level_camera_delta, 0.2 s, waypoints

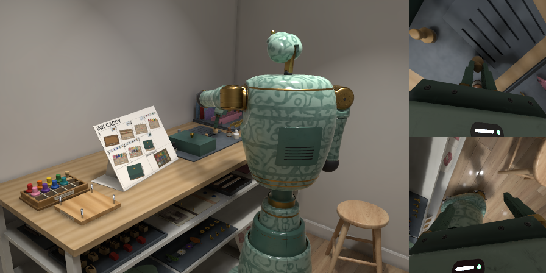R 551 883 1903, 0 100 0, 99 0 10, 110. L 80 655 2130, -20 98 3, 14 -1 99, 17. Base. Camera 1573, 1 32 95, 100 -2 0

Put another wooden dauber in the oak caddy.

R500500500 L476472486500491500483 B500500500
